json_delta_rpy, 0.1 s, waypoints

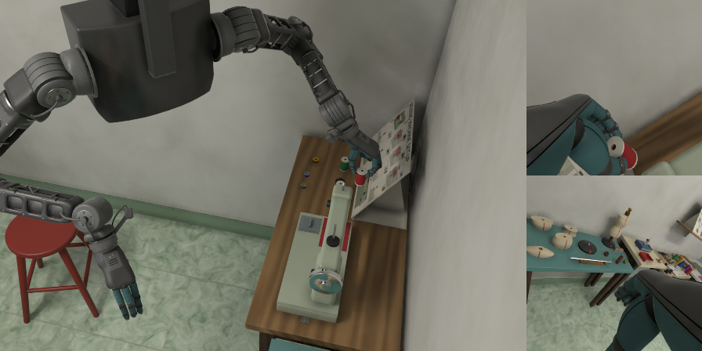R 373 -258 269, 0 0 -100, 100 -1 0, 96, tips 15 -12 123, 21 106 124, 4 106 125, -13 107 122. L 350 496 304, 1 0 -100, -71 -71 -1, 24, tips 15 -27 124, 23 -65 125, 6 -66 125, -11 -43 56. Base. Camera 1165 -375 1355, -62 39 -68, 52 85 2

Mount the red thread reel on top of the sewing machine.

{"right": {"position": {"x": -0.2, "y": 0.2, "z": 0.9}, "rotation": {"roll": -0.1, "pitch": -0.1, "yaw": 0.4}}, "left": {"position": {"x": 35.4, "y": -57.0, "z": 30.0}, "rotation": {"roll": 0.2, "pitch": 0.1, "yaw": 0.0}, "grip": 0.11, "thumb": {"thumb_x": 1.9, "thumb_y": -16.1, "thumb_z": -4.2}, "index": {"index_x": -0.8, "index_y": 8.3, "index_z": -2.1}, "middle": {"middle_x": -0.1, "middle_y": 6.2, "middle_z": -2.2}, "ring": {"ring_x": 0.5, "ring_y": 0.2, "ring_z": 0.4}}}
